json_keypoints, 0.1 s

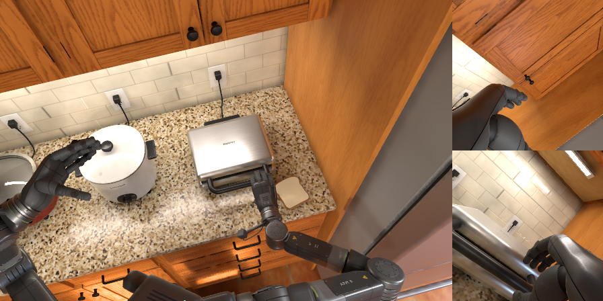R 437 -299 115, 69 -5 -72, 72 1 69, 44, tips 15 17 125, 21 76 125, 4 76 125, -12 77 122, -28 79 110. L 320 73 642, -18 -98 8, -98 17 -11, 96, tips 15 12 123, 21 -106 124, 4 -106 125, -13 -107 122, -28 -104 102. Camera -79 -167 1232, 52 -5 -85, -23 -97 -9
{"right": {"points": [353.6, -293.0, 201.2, 413.5, -299.5, 92.5, 459.8, -298.9, 137.0], "thumb": [14.7, 17.0, 124.5], "index": [20.9, 76.1, 125.2], "middle": [4.3, 76.5, 125.2], "ring": [-12.2, 77.1, 121.6], "little": [-27.8, 79.0, 109.6]}, "left": {"points": [341.6, 190.7, 632.6, 262.8, 83.3, 635.4, 376.3, 63.0, 648.4], "thumb": [15.0, 12.0, 123.1], "index": [21.1, -105.6, 124.2], "middle": [4.0, -106.2, 125.3], "ring": [-12.6, -106.9, 121.5], "little": [-28.1, -104.4, 102.2]}}

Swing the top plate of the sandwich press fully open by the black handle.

{"right": {"points": [370.0, -293.8, 187.7, 430.0, -300.3, 79.2, 476.0, -299.7, 123.4], "thumb": [14.7, 17.1, 124.8], "index": [20.8, 76.0, 125.3], "middle": [4.3, 76.4, 125.3], "ring": [-12.2, 76.9, 121.6], "little": [-27.8, 78.9, 109.6]}, "left": {"points": [341.3, 190.8, 632.6, 262.5, 83.3, 635.4, 376.0, 63.1, 648.5]}}
